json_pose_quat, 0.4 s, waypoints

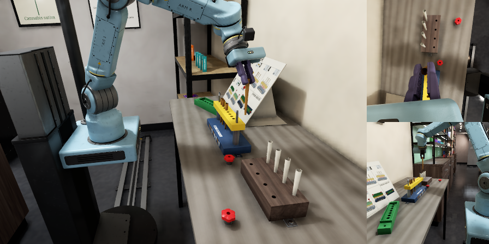R 539 -307 277, 15 -56 -82, -97 -25 0, 11. Base. Camera 295 -897 428, 10 91 -40, 99 -12 -4
{"arm": {"position": [0.539, -0.307, 0.277], "rotation": [0.184, 0.754, -0.584, 0.240], "gripper": 0.011}, "base": [0.000, 0.000, 0.000]}

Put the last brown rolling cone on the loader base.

{"arm": {"position": [0.542, -0.210, 0.275], "rotation": [0.183, 0.754, -0.585, 0.238], "gripper": 0.009}}
